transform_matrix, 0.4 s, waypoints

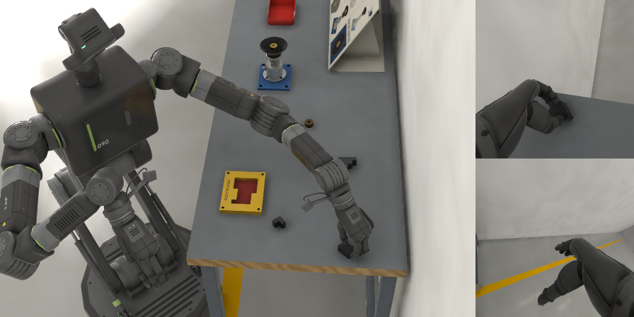R 512 -156 244, 0 0 -100, 100 0 0, 96, tips 15 -12 123, 21 106 124, 4 106 125, -13 107 122, -28 104 102. L 686 334 26, -1 0 -100, -100 4 1, 22, tips 16 -28 124, 24 -65 125, 6 -63 125, -9 -40 59, -21 -40 54. Base. Camera 1375 -462 1552, -56 37 -74, 62 78 -7
right matrix: 0.000 1.000 -0.003 0.512 1.000 0.000 -0.001 -0.156 -0.001 -0.003 -1.000 0.244; gripper: 0.096; thumb: 0.015 -0.012 0.123; index: 0.021 0.106 0.124; middle: 0.004 0.106 0.125; ring: -0.013 0.107 0.122; little: -0.028 0.104 0.102
left matrix: -0.037 -0.999 -0.005 0.686 -0.999 0.037 0.002 0.334 -0.002 0.005 -1.000 0.026; gripper: 0.022; thumb: 0.016 -0.028 0.124; index: 0.024 -0.065 0.125; middle: 0.006 -0.063 0.125; ring: -0.009 -0.040 0.059; little: -0.021 -0.040 0.054
base: 0.000 0.000 0.000

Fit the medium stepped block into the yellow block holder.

right matrix: 0.000 1.000 -0.003 0.512 1.000 0.000 0.001 -0.156 0.001 -0.003 -1.000 0.244
left matrix: -0.143 -0.990 -0.010 0.657 -0.990 0.143 0.006 0.323 -0.005 0.011 -1.000 0.084; gripper: 0.007; thumb: 0.018 -0.050 0.117; index: 0.022 -0.055 0.122; middle: 0.006 -0.052 0.120; ring: -0.009 -0.041 0.058; little: -0.021 -0.041 0.052
